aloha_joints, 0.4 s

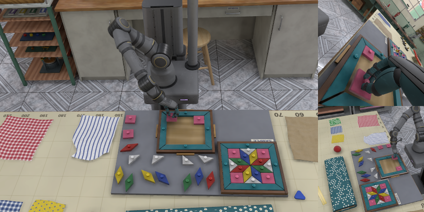R joints -86 -47 -87 137 -17 39 -66, 342 56 65, 0 -1 -100, 24 97 -1, 8, tips 13 29 105, 21 49 105, 5 49 105. Torso joints 540. Base. Camera 1477 152 1270, -70 -9 -71, -6 100 -7
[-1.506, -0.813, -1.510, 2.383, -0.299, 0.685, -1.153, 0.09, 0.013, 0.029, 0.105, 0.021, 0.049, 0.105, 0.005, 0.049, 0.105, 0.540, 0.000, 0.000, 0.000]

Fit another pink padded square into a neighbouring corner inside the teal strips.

[-1.541, -0.825, -1.553, 2.385, -0.310, 0.658, -1.165, 0.00, 0.014, 0.034, 0.104, 0.020, 0.046, 0.104, 0.005, 0.048, 0.105, 0.539, 0.000, 0.000, 0.000]
